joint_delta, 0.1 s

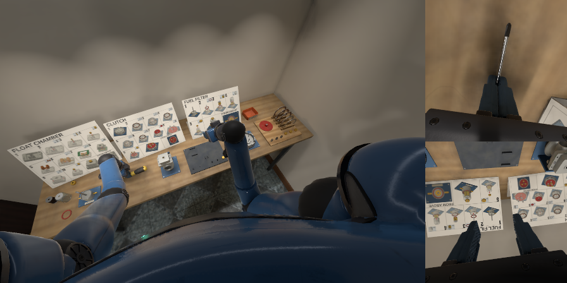R joints -17 6 140 1 -106 -1, 486 -90 381, 62 20 -76, -32 95 -1, 54. L joints 29 29 43 0 -73 -104, 520 457 15, 0 0 -100, 97 25 0, 5. Torso joints 842. Base. Camera 98 -14 914, 53 -11 -84, -21 -98 0

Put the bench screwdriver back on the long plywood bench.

L501501497500501499521 B500500500
